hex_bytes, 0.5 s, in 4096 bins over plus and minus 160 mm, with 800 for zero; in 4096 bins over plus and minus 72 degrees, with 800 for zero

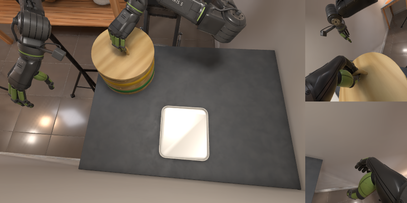R -403 502 205, -13 97 -21, -53 -25 -81, 70, tips 15 4 124, 21 89 125, 4 89 125, -12 90 121, -27 91 109. L -151 531 427, -15 98 -13, 72 20 66, 0, tips 15 -43 123, 21 -53 125, 4 -49 124, -13 -54 121, -28 -57 109. Base. Camera 742, -4 94 33, 100 4 0

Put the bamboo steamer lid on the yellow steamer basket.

7FA8018018008008004658008008008008008008008008008008008008008008008178168827FA7B8811FF0800800800800800800800800800800800800800800800800800800
